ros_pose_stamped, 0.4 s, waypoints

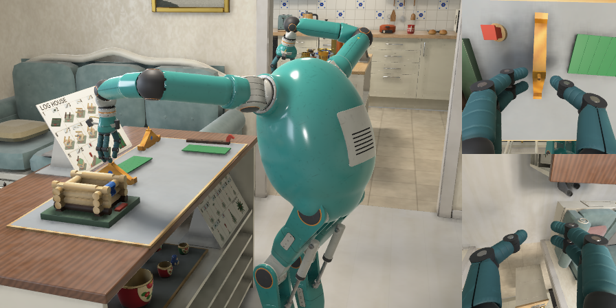R 402 -394 286, 28 -11 -95, 83 52 19, 34, tips 0 -26 145, 12 25 147, -12 25 147. L 476 497 104, 1 -1 -100, 39 -92 1, 31, tips 0 25 146, 12 -24 146, -12 -23 147. Base. Camera -1025 1526 669, 64 -71 -30, -74 -67 -1
right_pose: {position: {x: 0.4020, y: -0.3940, z: 0.2859}, orientation: {x: 0.489, y: 0.859, z: 0.023, w: 0.151}}
right_gripper: {position: 0.0335}
right_thumb: {thumb_x: 0.0000, thumb_y: -0.0259, thumb_z: 0.1454}
right_index: {index_x: 0.0115, index_y: 0.0247, index_z: 0.1467}
right_middle: {middle_x: -0.0115, middle_y: 0.0247, middle_z: 0.1468}
left_pose: {position: {x: 0.4759, y: 0.4968, z: 0.1043}, orientation: {x: 0.980, y: 0.200, z: 0.003, w: 0.004}}
left_gripper: {position: 0.0312}
left_thumb: {thumb_x: 0.0000, thumb_y: 0.0249, thumb_z: 0.1456}
left_index: {index_x: 0.0115, index_y: -0.0235, index_z: 0.1463}
left_middle: {middle_x: -0.0115, middle_y: -0.0232, middle_z: 0.1467}
base: {forward: 0.0000, left: 0.0000, turn_left: 0.000}

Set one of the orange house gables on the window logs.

right_pose: {position: {x: 0.4020, y: -0.3940, z: 0.2861}, orientation: {x: 0.489, y: 0.859, z: 0.023, w: 0.151}}
right_gripper: {position: 0.0342}
right_thumb: {thumb_x: 0.0000, thumb_y: -0.0265, thumb_z: 0.1456}
right_index: {index_x: 0.0115, index_y: 0.0250, index_z: 0.1468}
right_middle: {middle_x: -0.0115, middle_y: 0.0250, middle_z: 0.1468}
left_pose: {position: {x: 0.4771, y: 0.4976, z: 0.0644}, orientation: {x: 0.980, y: 0.200, z: 0.005, w: 0.001}}
left_gripper: {position: 0.0316}
left_thumb: {thumb_x: 0.0000, thumb_y: 0.0252, thumb_z: 0.1456}
left_index: {index_x: 0.0115, index_y: -0.0236, index_z: 0.1462}
left_middle: {middle_x: -0.0115, middle_y: -0.0241, middle_z: 0.1467}
base: {forward: -0.0001, left: 0.0002, turn_left: 0.000}
